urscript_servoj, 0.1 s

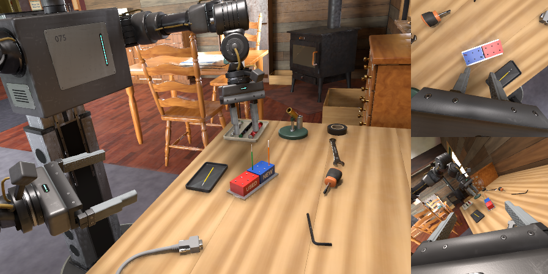R joints 33 54 -17 86 -60 41 -121, 562 -318 198, 31 95 -7, 90 -31 -31, 110. L joints 94 13 -92 76 -76 0 -72, 630 73 139, 18 -18 -97, -71 -71 0, 41. Torso joints 695. Camera 968 -612 460, -52 75 -40, 84 53 -10
servoj([0.5744, 0.9365, -0.2990, 1.4967, -1.0389, 0.7228, -2.1140]) # right
rq_move(0) # right
servoj([1.6478, 0.2321, -1.6050, 1.3265, -1.3248, -0.0042, -1.2532]) # left
rq_move(159) # left
set_torso([0.695])

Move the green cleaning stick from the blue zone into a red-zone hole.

servoj([0.5707, 0.9341, -0.3079, 1.4859, -1.0368, 0.7273, -2.1292]) # right
servoj([1.6293, 0.1824, -1.6937, 1.2460, -1.2316, 0.0162, -1.2783]) # left
rq_move(196) # left
set_torso([0.701])
